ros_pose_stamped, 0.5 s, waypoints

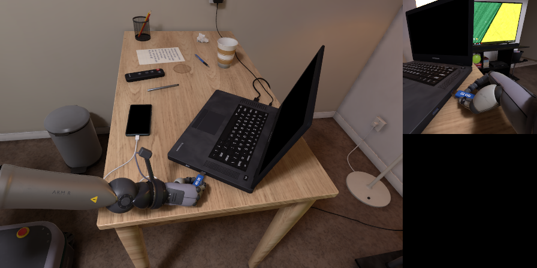R 779 -53 13, 50 63 -59, 82 -56 9, 4, tips 15 27 104, 13 51 105, 6 37 53, -8 35 48. Camera 697 -377 522, 17 69 -71, 98 -18 7
pose: {position: {x: 0.7789, y: -0.0532, z: 0.0129}, orientation: {x: -0.778, y: -0.434, z: -0.419, w: 0.174}}
gripper: {position: 0.0040}
thumb: {thumb_x: 0.0148, thumb_y: 0.0275, thumb_z: 0.1039}
index: {index_x: 0.0135, index_y: 0.0512, index_z: 0.1053}
middle: {middle_x: 0.0055, middle_y: 0.0369, middle_z: 0.0531}
ring: {ring_x: -0.0082, ring_y: 0.0348, ring_z: 0.0480}

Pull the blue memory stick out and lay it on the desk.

pose: {position: {x: 0.7351, y: -0.1203, z: 0.0152}, orientation: {x: -0.781, y: -0.428, z: -0.421, w: 0.174}}
gripper: {position: 0.0000}
thumb: {thumb_x: 0.0164, thumb_y: 0.0588, thumb_z: 0.0875}
index: {index_x: 0.0200, index_y: 0.0172, index_z: 0.0852}
middle: {middle_x: 0.0055, middle_y: 0.0380, middle_z: 0.0522}
ring: {ring_x: -0.0082, ring_y: 0.0358, ring_z: 0.0470}
